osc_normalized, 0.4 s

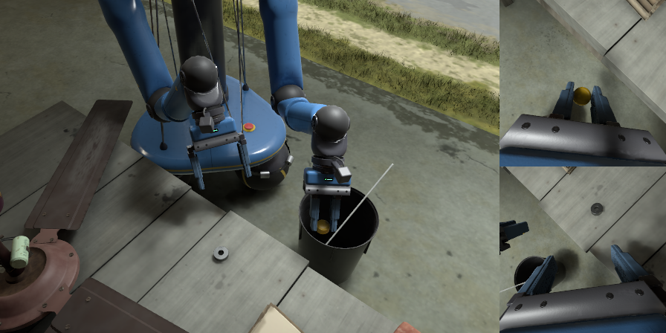R 592 28 591, 54 15 -83, 17 -98 -7, 94. L 691 236 515, 58 -11 -80, -17 -99 1, 31. Camera 1170 11 1251, -67 9 -74, 12 99 0

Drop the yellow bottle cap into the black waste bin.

[0.000, 0.000, 0.000, 0.000, 0.000, 0.000, -1.00, -0.292, 0.217, -0.451, -0.004, 0.009, 0.136, 1.00]
